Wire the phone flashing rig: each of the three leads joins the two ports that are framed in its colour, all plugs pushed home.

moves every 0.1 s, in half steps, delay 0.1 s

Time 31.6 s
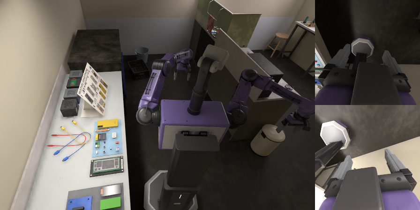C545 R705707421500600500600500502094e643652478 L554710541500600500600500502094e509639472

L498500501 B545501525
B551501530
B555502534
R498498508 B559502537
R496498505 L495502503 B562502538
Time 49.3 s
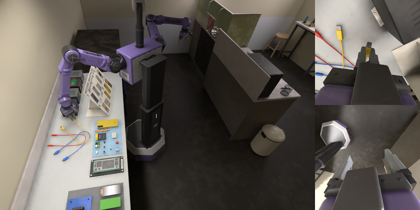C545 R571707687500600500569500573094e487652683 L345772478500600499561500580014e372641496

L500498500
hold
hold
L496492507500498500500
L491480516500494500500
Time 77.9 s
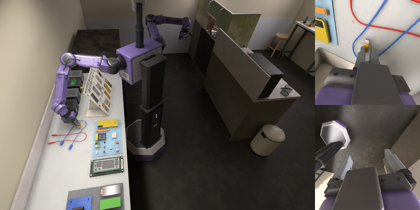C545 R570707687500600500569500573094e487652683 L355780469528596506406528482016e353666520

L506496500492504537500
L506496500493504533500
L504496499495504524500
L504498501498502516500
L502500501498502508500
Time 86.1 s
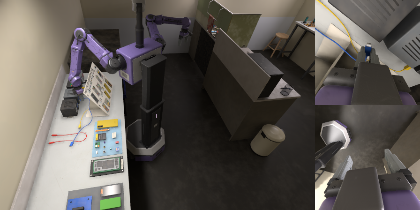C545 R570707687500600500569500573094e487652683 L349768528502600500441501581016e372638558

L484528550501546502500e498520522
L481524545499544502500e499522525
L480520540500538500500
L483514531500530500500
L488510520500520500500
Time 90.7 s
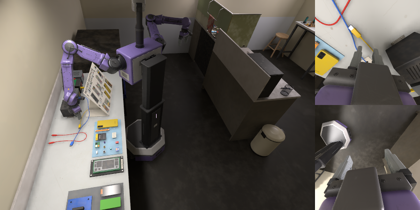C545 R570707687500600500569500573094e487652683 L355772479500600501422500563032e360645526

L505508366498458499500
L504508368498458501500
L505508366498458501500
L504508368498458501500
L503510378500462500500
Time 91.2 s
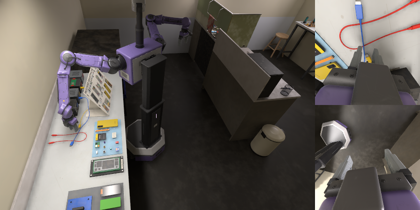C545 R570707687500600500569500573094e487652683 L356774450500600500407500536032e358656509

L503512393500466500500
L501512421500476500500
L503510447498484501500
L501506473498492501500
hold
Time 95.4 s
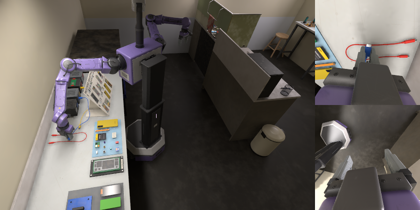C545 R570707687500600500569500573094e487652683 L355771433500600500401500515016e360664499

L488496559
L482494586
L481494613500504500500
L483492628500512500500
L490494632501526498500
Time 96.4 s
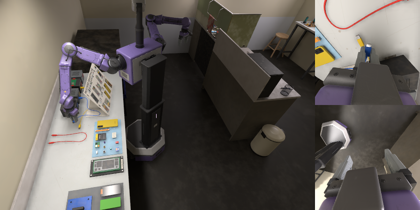C545 R570707687500600500569500573094e487652683 L352770474500600499409500541016e359649525

L507500608500548500500e518468553
L505500607500548500500e520470554
L504504605500548500500e519476549
L498508601500548500500e517482549
L493514592500548500500
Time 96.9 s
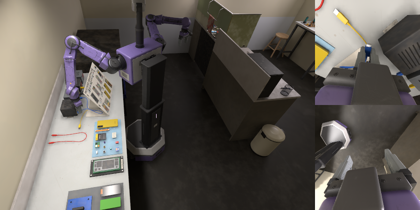C545 R570707687500600500569500573094e487652683 L353770497499600498429500571016e363642537

L490518580502548501500
L485518567502548501500
L482514555502548501500
L481512545500546500500e503508528
L483510537500540500500e501508525
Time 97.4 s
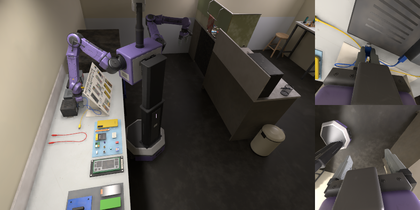C545 R570707687500600500569500573094e487652683 L351774514498600499459500591016e364641544

L486508527500530500500e501508519
L490504520499520502500e501504511
L495504509
L499502504500504500500
L500500500
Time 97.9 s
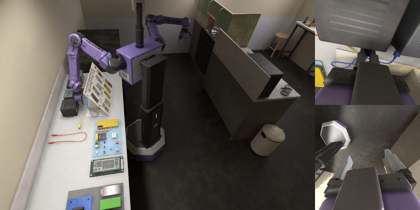C545 R570707687500600500569500573094e487652683 L348775520498600499480500598016e365642548

hold
hold
L494500498
L489500495500502500500
L485500494
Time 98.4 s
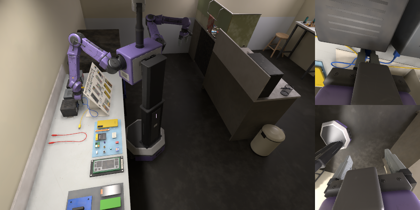C545 R570707687500600500569500573094e487652683 L348775520498600499481500598016e365643548

L483498495
L478498496
L474500495
L471500494
L469500493
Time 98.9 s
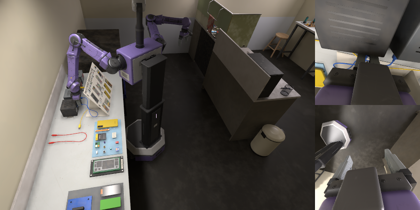C545 R571707687500600500569500573094e487652683 L345775519499600500482500598016e364644550

L480500496
L488500499
L494500498
L502500501
hold
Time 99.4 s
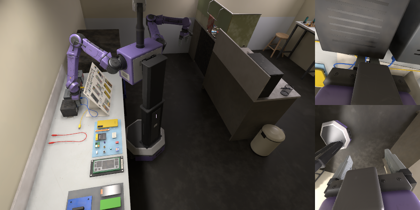C545 R571707687500600500569500573094e487652683 L344775519500600500482500598016e364645550

hold
hold
hold
L502500501500500500516
L500498500
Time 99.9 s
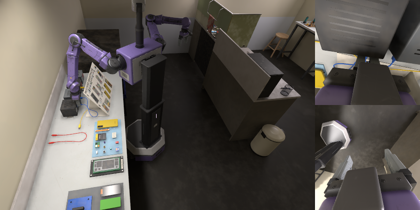C545 R570707687500600500569500573094e487652683 L344775519498600499481500598016e364644549

L500492500
L500484500
L508476500500494500500
L513472497500488500500
L520474489500478500500
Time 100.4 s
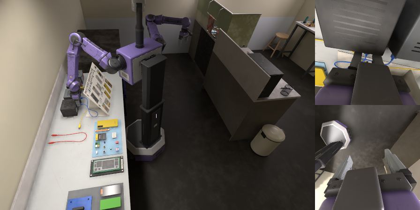C545 R570707687500600500569500573094e487652683 L345772519498600499480500598032e365642550

L521482479500470500500e506488500
L522490467500462500500
L521496456501456498500
L520500450501454498500
L519500447501454498500
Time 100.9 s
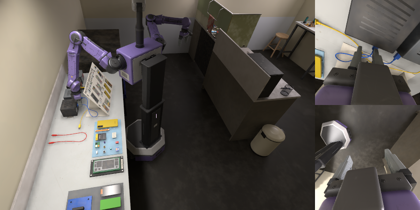C545 R570707687500600500569500573094e487652683 L349769513499600499456500590032e367639548

L520502445500454500500
L520500443500454500500
L518500443500454500500e488510468
L516502444500454500500e489512472
L511504445500454500500
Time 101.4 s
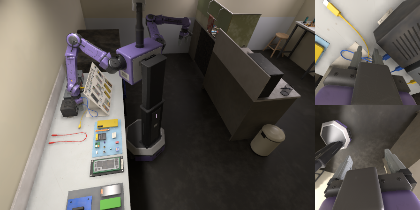C545 R570707687500600500569500573094e487652683 L353769501499600499428500569032e364640540

L509506444500454500500
L508508444500454500500
L507510446500454500500
L507512446500454500500
L506512448500454500500
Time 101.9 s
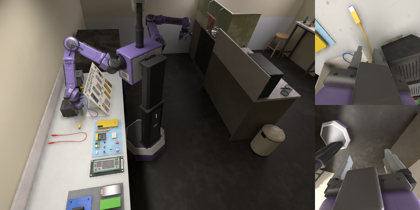C545 R570707687500600500569500573094e487652683 L355771489500600499408500540032e361643533

L506512448500454500500
L506512448500454500500e488526470
L506514448500454500500
L506514448500454500500
L505514452500458500500
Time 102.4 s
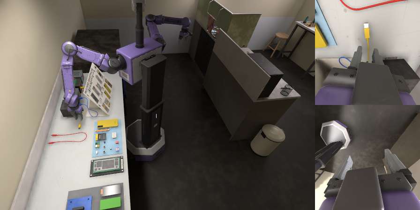C545 R570707687500600500569500573094e487652683 L357774478500600500400500506032e359648525

L506512458500462500500
L503508468500472500500
L502506478500480500500
hold
hold
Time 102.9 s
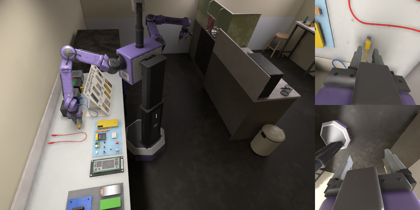C545 R570707687500600500569500573094e487652683 L358776470500600500402500483032e358652519

hold
hold
L501508498
L501520498
L501536498
L501544498
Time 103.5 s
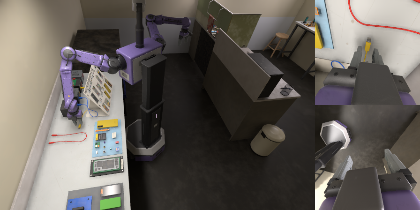C545 R570707687500600500569500573094e487652683 L358778470500600500402500482032e357653518

L500542500
L500530500
L500516500
hold
L500502500
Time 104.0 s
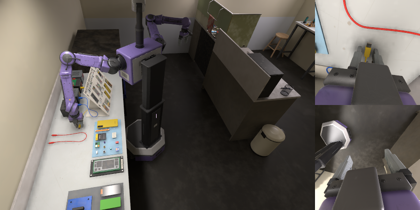C545 R570707687500600500569500573094e487652683 L358785470500600500402500482032e357658513

hold
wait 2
L500500500500500500468
hold
hold
L500498500
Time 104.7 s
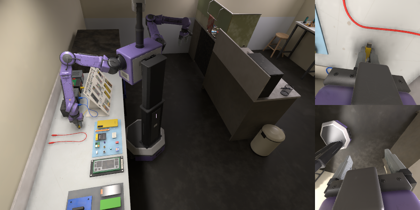C545 R570707687500600500569500573094e487652683 L358785470500600500402500482014e357658513

L500488500
L499472502
L498450508e502470538
L496432513500498500500
L496434515
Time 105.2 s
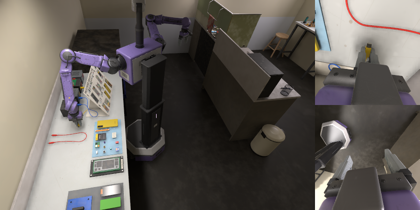C545 R570707687500600500569500573094e487652683 L357780470500600500402500482014e357656516

L496450513
L500472508
hold
hold
hold
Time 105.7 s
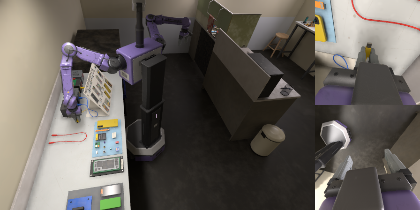C545 R570707687500600500569500573094e487652683 L357771472500600500402500481014e358649523

hold
L498498508500504500500
L497498518500510500500
L495496538500520500500
L492496558500528500500
L489494576500536500500
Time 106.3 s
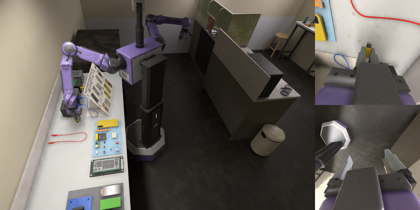C545 R570707687500600500569500573094e487652683 L357771475500600500401500486014e359648524

L488494588500542500500e513476558
L488492594500546500500e516476563
L487494596502548501500e518478561
L487492596502548501500
L486494594502546501500
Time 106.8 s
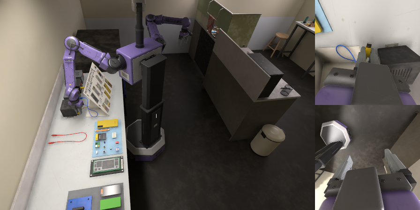C545 R570707687500600500569500573094e487652683 L354770493500600499401500517014e362643536

L488492594501546498500
L486494594501546498500
L485494596500548500500
L485496596502548501500e529490560
L485496596502546501500
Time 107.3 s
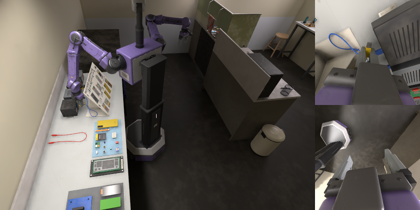C545 R570707687500600500569500573094e487652683 L351768514500600500414500550014e367639549

L487496596502546501500
L485498596500546500500
L486498594500548500500
L485502591500546500500
L486508587502546501500
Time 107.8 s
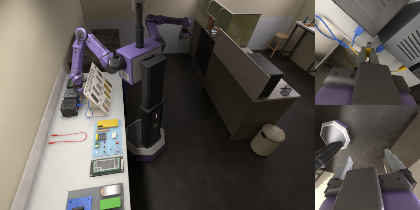C545 R570707687500600500569500573094e487652683 L348768535500600500436500577014e374638562

L486516579502546501500e517518542
L487524569502546501500e509524536
L486530556502542501500e499530527
L484534543502538501500e491530516
L486528527500530500500e489526509
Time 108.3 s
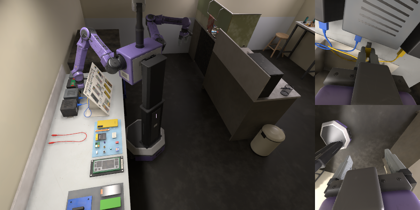C545 R570707687500600500569500573094e487652683 L345772551500600500466500594014e378642571

L489520518500520500500e491518504
Le494508500
L497504503
hold
L500500500500500500500
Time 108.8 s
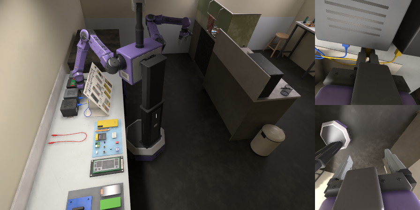C545 R570707687500600500569500573094e487652683 L343776555500600500481500598014e376646572

hold
L498500499
L492500498
L487500496
L483500495
L481500495
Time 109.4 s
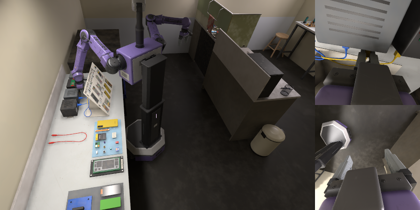C545 R571707687500600500569500573094e487652683 L341776555500600500481500598014e376646572

L476500495
L473498494
L468500495
L466500495499500502500
L476500495
